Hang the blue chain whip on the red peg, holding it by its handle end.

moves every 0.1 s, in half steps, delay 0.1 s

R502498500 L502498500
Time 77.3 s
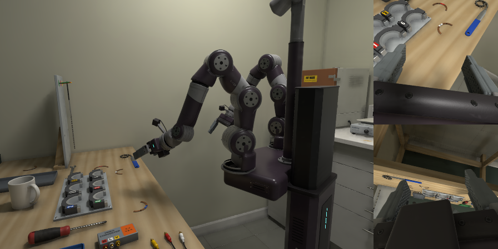C510 R540573569440578480562529427094e605477546 L454570486428549550561510578094e530482462

R502496500 L502496500
R502488500e500488500 L502486500e500488500
R500476500e498476502 L500474500e498476500
R500464500e498464502 L500464500e498464500
R502454500e502458498 L502456500e502458500
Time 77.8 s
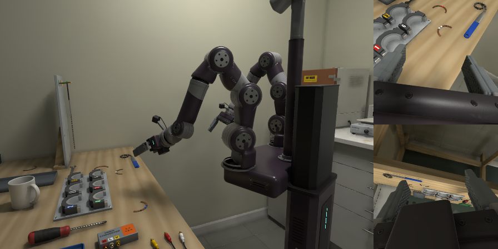C510 R540569569440578480562529427094e605474545 L454567487428549550561510578094e530479462

R502444500e505454493 L502444500e510452501
R502446500e504454496 L502446498e508452501
R502454500e500456500 L502454500e500456500
R500458500e498458502 L500458500e498458500
R500458500e500458500 L500456500e498458500
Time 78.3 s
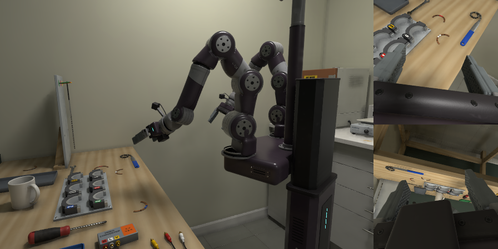C510 R540556569440578480562529427094e605462545 L455554487428549550561510578094e531467462

R502456500e500458500 L502456500e500456500
R502456500e500456500 L502456500e500458500
R502456500e500458500 L502456500e500458500
R502458500e500458500 L502456500e500458500
R502458500e498458500 L502458500e498458500
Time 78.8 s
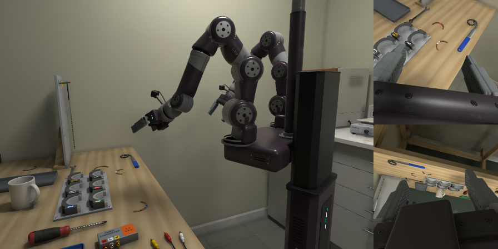C510 R540544569440578480562529427094e605451545 L455542486428549550561510578094e531456462

R500458500e498458500 L500458500e498458500
R500458500e500458500 L500456500e498458500
R502458500e500458500 L502456500e500458500
R502456500e500456500 L502456500e500458500
R502460500e498458502 L502460500e496460498
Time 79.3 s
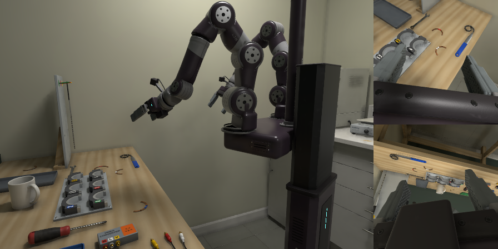C510 R540533569440578480562529427094e605439545 L454531487428549550561510578094e531444462

R502470500e493462507 L502470500e488464497
R502482500e495476507 L502482500e490478499
L500492500
hold
hold
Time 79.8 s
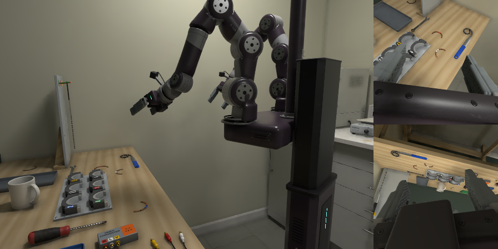C510 R540528569440578480562529427094e604432546 L454526487428549550561510578094e529437462

hold
hold
B500500501
B501500505
B503499511
B506498518
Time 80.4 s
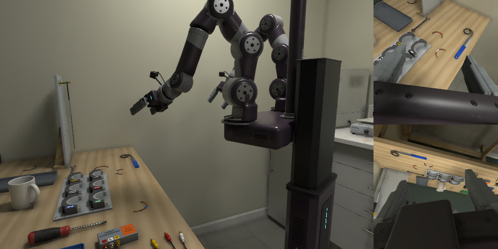C510 R540528569440578479563529428094e604432546 L454525486428549549561510579094e530437461

B508498524
B509497531
B511497537
B513497543
B515496549
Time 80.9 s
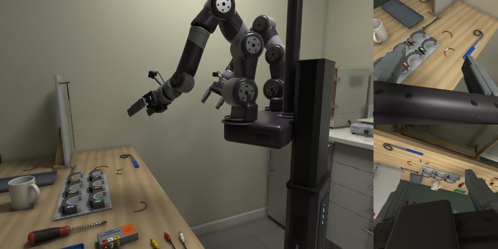C510 R530528567443578474570529434094e596432550 L453525476423549542553510584094e530437459

B516495555
B518495560
B519495564
B520495569
B521495573
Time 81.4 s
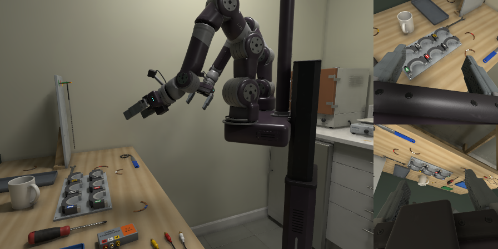C510 R509528560450578462582529450094e578432557 L453525455416549525534510593094e532437454

B523495576
B524494578
L500500500 B525494581
B525494583
B525494585
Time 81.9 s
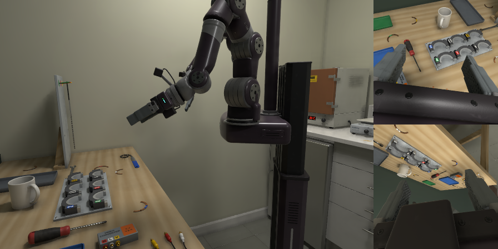C510 R485528544462578450593529475094e551432560 L461525427413549500506510599094e537437449

B525494585
R502498498 B526494585
B526494586
B526494585
B525494584
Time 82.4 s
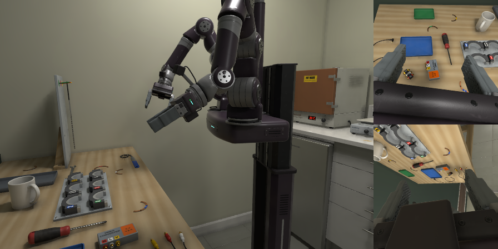C510 R464528518480578440596529506094e522432554 L478525399417549473475510596094e543437444

B524495582
B524495579
B523494576
B522494573
B521495570
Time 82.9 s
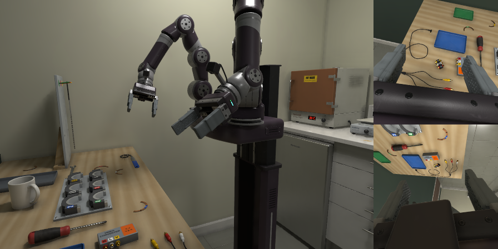C510 R453528488499578437589529534094e497432541 L502526379429549449447510584094e551437442

B520496566
B518496561
B516496555
B515496550
B513496545
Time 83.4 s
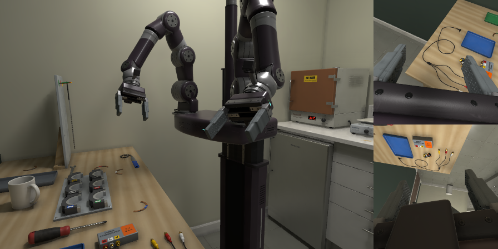C510 R451528463514578439579529555094e481432525 L524526369443549434429510569094e557437442

B511496539
B510497533
B508498526
B506499520
B504499513
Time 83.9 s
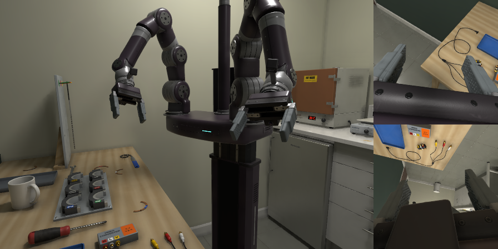C510 R452528449522578441570529565094e474432514 L538525366453549427420510559094e560437442

B502499506
hold
hold
hold
hold
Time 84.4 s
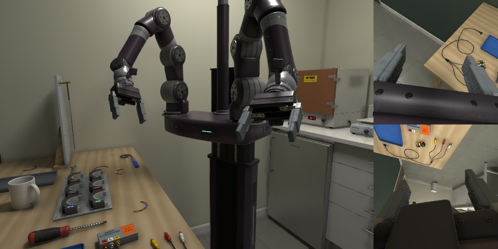C510 R453528446524578442569529567094e472432512 L540525366455549425418510557094e561437442

hold
R498500502
R492506505501498506500
R485516510501494512500
R477528514502488518500
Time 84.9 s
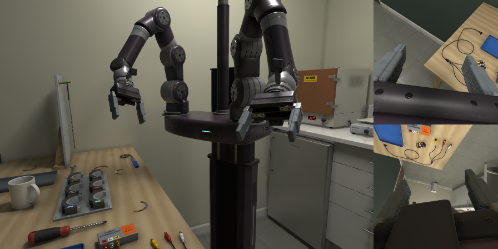C510 R452528447523578442568530567094e472432512 L540525366455549425418510557094e561437442

R468538521505484526500
R459548528505478534500
R454558539510474539500
R451566551514468543500
R448572562521460544500
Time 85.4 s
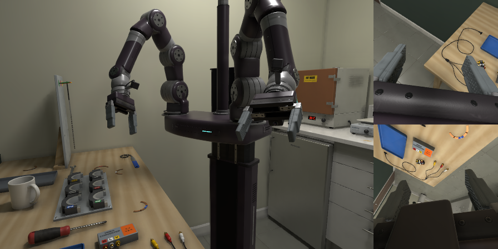C510 R443540453511585449546541579094e467435509 L540525366455549425418510557094e561437442

R447576572527454546500e464522484
R448578584531448545500e460524482
R456578597536442543500e458528484
R463576608544436540500e458534486
R470572616550432533500
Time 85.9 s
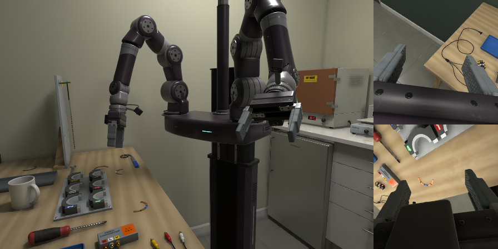C510 R429560473493596471491528596094e457442506 L540526366455549425418510557094e561437442

R478566623555428525500
R486556624556426516500e463540494 Le500500498
R497548625559424508500e466542497 Le500500496
R507540624560426500500
R512530617559428492500
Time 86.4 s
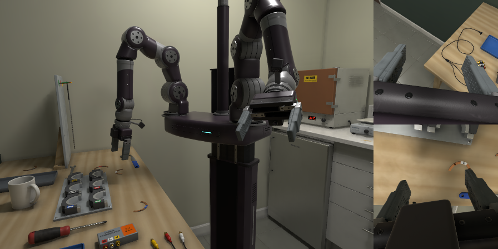C510 R424577504480598509430479568094e447453505 L540525366455549425418510557094e561437443

R515522611559430486500
R520514602554436480500
R523508590550444477500
R524502578546450477500
R523498568540456478500
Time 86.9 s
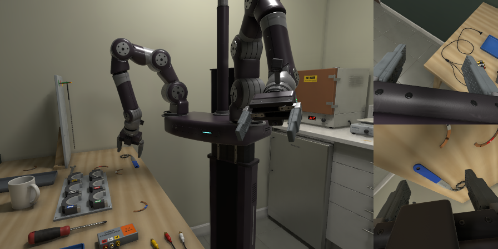C510 R428583532478588542403475501094e433464505 L540525366455549425418510557094e561437442

R522496554534464478500
R518496542528472481500
R513496531521480486500
R508498519513488491500
R505498510
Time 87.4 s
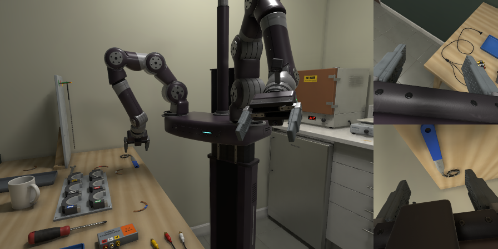C510 R433583546477578559406497467094e427472505 L540525366455549425418510557094e561437442

R502498504502498500500
hold
hold
hold
R498514502500500500486
R492530505500500500462
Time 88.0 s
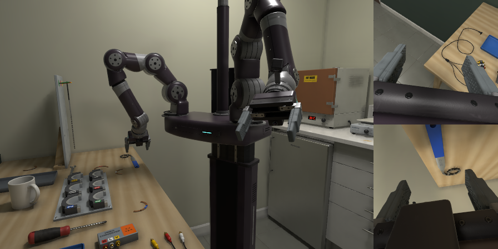C510 R433583547477576560407500464094e426473505 L540525366455549425418510557094e561437442

R489544507
R487552509498498500482
R487552509
R489548509
R495538509
